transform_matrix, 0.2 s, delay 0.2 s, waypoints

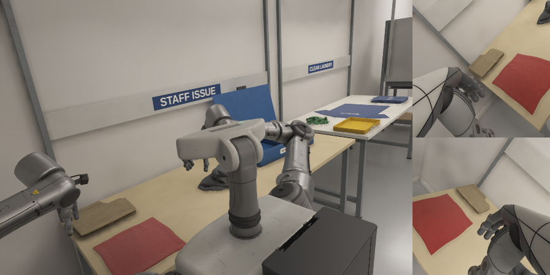R 508 -236 1133, 0 0 -100, 95 31 0, 60, tips 12 13 134, 25 89 136, 6 89 135, -11 89 131. L 509 235 1133, 0 0 -100, -95 31 0, 61, tips 12 -12 134, 25 -89 136, 7 -89 136, -11 -89 132. Base. Camera -272 352 1549, 73 -61 -29, -66 -74 -11
right matrix: -0.306 0.952 0.001 0.508 0.952 0.306 0.001 -0.236 0.001 0.002 -1.000 1.133; gripper: 0.060; thumb: 0.012 0.013 0.134; index: 0.025 0.089 0.136; middle: 0.006 0.089 0.135; ring: -0.011 0.089 0.131
left matrix: -0.310 -0.951 0.000 0.509 -0.951 0.310 0.003 0.235 -0.003 0.001 -1.000 1.133; gripper: 0.061; thumb: 0.012 -0.012 0.134; index: 0.025 -0.089 0.136; middle: 0.007 -0.089 0.136; ring: -0.011 -0.089 0.132
base: 0.000 0.000 0.000

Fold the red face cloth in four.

right matrix: -0.306 0.952 0.002 0.529 0.952 0.306 0.000 -0.228 0.000 0.002 -1.000 1.123; gripper: 0.054; thumb: 0.012 0.015 0.134; index: 0.025 0.087 0.136; middle: 0.006 0.088 0.135; ring: -0.011 0.088 0.131
left matrix: -0.305 -0.953 0.002 0.538 -0.953 0.305 0.003 0.223 -0.004 -0.001 -1.000 1.123; gripper: 0.055; thumb: 0.012 -0.015 0.134; index: 0.025 -0.088 0.136; middle: 0.007 -0.088 0.136; ring: -0.011 -0.088 0.132
